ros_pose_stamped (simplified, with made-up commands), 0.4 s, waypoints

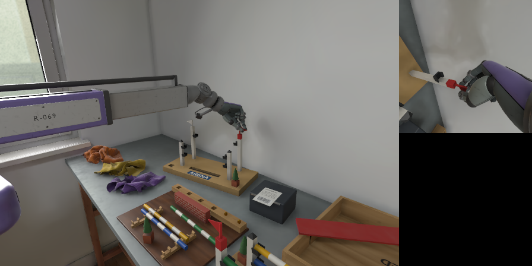R 888 -269 222, -4 -71 -70, 100 1 -7, 5, tips 14 37 122, 25 57 121, 6 56 123, -8 29 67, -17 31 58. Base. Camera 26 -688 512, 76 57 -30, 59 -81 -4
pose: {position: {x: 0.8879, y: -0.2694, z: 0.2219}, orientation: {x: 0.640, y: 0.664, z: -0.292, w: 0.251}}
gripper: {position: 0.0047}
thumb: {thumb_x: 0.0141, thumb_y: 0.0366, thumb_z: 0.1221}
index: {index_x: 0.0245, index_y: 0.0569, index_z: 0.1207}
middle: {middle_x: 0.0059, middle_y: 0.0556, middle_z: 0.1234}
ring: {ring_x: -0.0081, ring_y: 0.0287, ring_z: 0.0666}
little: {little_x: -0.0175, little_y: 0.0306, little_z: 0.0581}
base: {forward: 0.0000, left: 0.0000, turn_left: 0.000}

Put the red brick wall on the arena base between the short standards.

pose: {position: {x: 0.8882, y: -0.2696, z: 0.2271}, orientation: {x: 0.640, y: 0.664, z: -0.292, w: 0.252}}
gripper: {position: 0.0148}
thumb: {thumb_x: 0.0152, thumb_y: 0.0332, thumb_z: 0.1221}
index: {index_x: 0.0239, index_y: 0.0645, index_z: 0.1228}
middle: {middle_x: 0.0059, middle_y: 0.0622, middle_z: 0.1234}
ring: {ring_x: -0.0091, ring_y: 0.0306, ring_z: 0.0761}
little: {little_x: -0.0177, little_y: 0.0314, little_z: 0.0664}
base: {forward: 0.0000, left: 0.0001, turn_left: 0.000}
